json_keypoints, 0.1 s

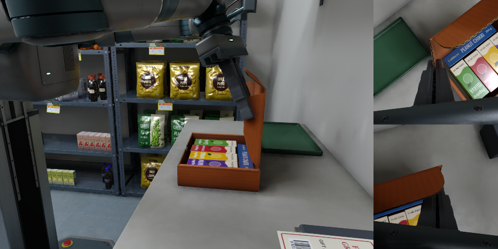R 680 -208 1029, 41 -20 -89, -43 -90 0, 2. L 681 7 1030, 40 -23 -89, -50 -87 0, 2. Base. Camera 636 -774 1166, -14 95 -28, 99 15 0
{"right": {"points": [630.8, -184.7, 1136.3, 685.0, -198.4, 1029.5, 675.5, -218.2, 1029.5]}, "left": {"points": [632.6, 34.5, 1136.5, 675.0, -2.8, 1030.0, 686.0, 16.2, 1030.0]}, "base": [0.0, 0.0, 0.000]}

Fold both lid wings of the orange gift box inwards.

{"right": {"points": [623.6, -206.3, 1136.3, 679.2, -206.5, 1029.5, 675.5, -226.1, 1029.4]}, "left": {"points": [632.9, 34.3, 1136.6, 675.6, -2.0, 1030.1, 685.6, 15.3, 1030.0]}, "base": [0.0, 0.1, 0.000]}
